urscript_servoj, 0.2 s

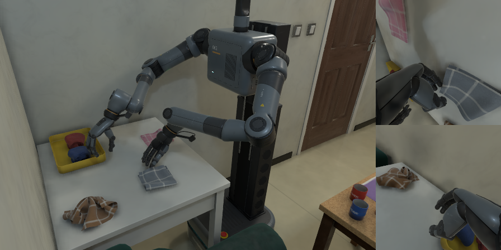R joints 53 36 -66 85 32 -57 67, 678 -51 881, 0 10 -100, 100 5 1, 42, tips 17 18 123, 26 76 125, 6 76 125, -15 76 121. L joints 36 41 -59 107 -161 65 134, 515 59 827, 74 42 -52, -4 81 59, 26, tips 17 -25 124, 25 -68 124, 6 -68 125, -14 -68 121. Torso joints 687. Base. Camera 861 925 1477, -46 -76 -46, -86 51 0
servoj([0.9247, 0.6236, -1.1452, 1.4784, 0.5609, -1.0026, 1.1668]) # right
rq_move(144) # right
set_thumb([0.017, 0.018, 0.123]) # right
set_index([0.026, 0.076, 0.125]) # right
set_middle([0.006, 0.076, 0.125]) # right
set_ring([-0.015, 0.076, 0.121]) # right
servoj([0.6333, 0.7152, -1.0258, 1.8760, -2.8149, 1.1403, 2.3469]) # left
rq_move(185) # left
set_thumb([0.017, -0.025, 0.124]) # left
set_index([0.025, -0.068, 0.124]) # left
set_middle([0.006, -0.068, 0.125]) # left
set_ring([-0.014, -0.068, 0.121]) # left
set_torso([0.687])
set_base([0.000, 0.000, 0.0000])

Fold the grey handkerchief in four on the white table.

set_thumb([0.016, 0.017, 0.123]) # right
set_middle([0.006, 0.075, 0.125]) # right
servoj([0.6571, 0.6966, -0.9921, 1.8768, -2.7190, 1.1867, 2.3268]) # left
rq_move(184) # left
set_index([0.026, -0.068, 0.124]) # left
set_base([0.000, 0.000, 0.0002])
